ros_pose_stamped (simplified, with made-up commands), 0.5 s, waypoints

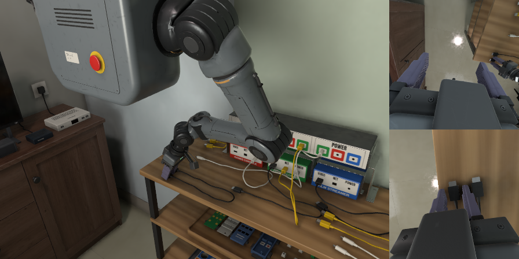R 218 79 18, -4 41 -91, 100 10 -1, 32. L 360 370 359, 0 0 -100, 0 -100 0, 94. Base. Camera -472 -613 704, 69 55 -46, 60 -80 -5
right_pose: {position: {x: 0.2179, y: 0.0787, z: 0.0178}, orientation: {x: -0.658, y: -0.723, z: -0.139, w: 0.157}}
right_gripper: {position: 0.0323}
left_pose: {position: {x: 0.3598, y: 0.3698, z: 0.3592}, orientation: {x: -1.000, y: 0.000, z: 0.000, w: 0.000}}
left_gripper: {position: 0.0940}
base: {forward: 0.0000, left: 0.0000, turn_left: 0.000}

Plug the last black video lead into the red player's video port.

right_pose: {position: {x: 0.2181, y: 0.0780, z: 0.0176}, orientation: {x: -0.658, y: -0.723, z: -0.140, w: 0.157}}
right_gripper: {position: 0.0021}
left_pose: {position: {x: 0.3599, y: 0.3697, z: 0.3591}, orientation: {x: -1.000, y: 0.000, z: 0.000, w: 0.000}}
base: {forward: 0.0001, left: 0.0000, turn_left: 0.000}
